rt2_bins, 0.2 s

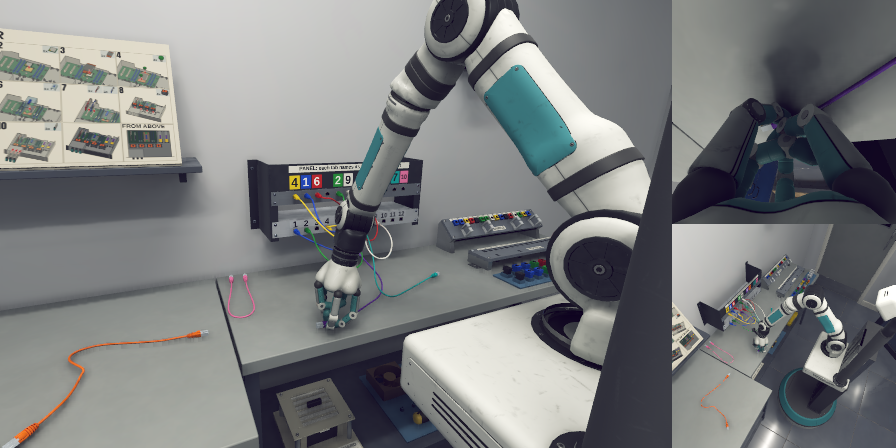R 519 158 868, 4 22 -97, -97 -21 -8, 6, tips 0 -1 138, -14 4 115, 5 14 139, -8 16 140, 21 7 90. Base. Camera -144 447 1308, 87 -40 -27, -41 -91 2

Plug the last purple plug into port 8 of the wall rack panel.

0 127 128 131 128 128 130 246 128 128 128 128 128 128 129 130 131 128 131 129 128 128 128 128 128 128
